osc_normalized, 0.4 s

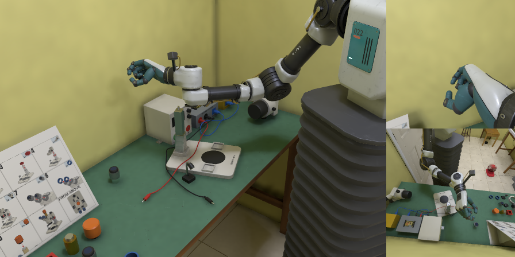R 571 -507 1081, 93 -13 -34, 0 -94 35, 9, tips 18 30 107, 18 64 108, 7 44 74, -10 41 66, -22 39 59. Base. Camera 757 680 1570, -28 -81 -51, -94 35 -4

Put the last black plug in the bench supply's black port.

[0.085, 0.583, -0.243, -0.324, 0.106, 0.593, 0.81, 0.000, 0.000, 0.000, 0.000, 0.000, 0.000, 0.000, 0.000, 0.000, 0.000, 0.000, 0.000, 0.000, 0.000, 0.000, 0.000, 0.000, 0.000]
